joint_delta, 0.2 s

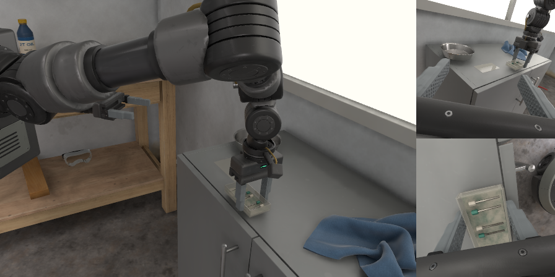R joints 20 112 -48 113 -58 10 57, 252 -637 27, -1 1 -100, -71 70 1, 57. L joints 64 6 -90 95 1 -1 -116, 447 -252 130, 2 -100 0, -100 -2 0, 100. Torso joints 624. Camera -390 -706 503, 86 24 -45, 29 -96 3

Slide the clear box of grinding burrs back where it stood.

R498490488499510484500490 L500500500500500500500500
